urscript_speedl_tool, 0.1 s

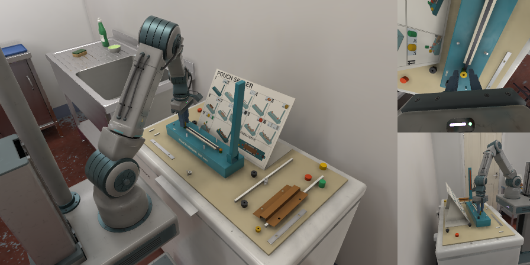R -105 669 1018, 0 100 0, -46 0 -89, 24. Base. Camera 764, -4 58 81, 100 6 0

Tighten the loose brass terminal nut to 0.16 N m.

speedl(in_tool([-0.001, 0.003, -0.001, 0.00, 0.00, 0.00]), a=5)
rq_move(238)
set_base([0.000, 0.000, 0.00])
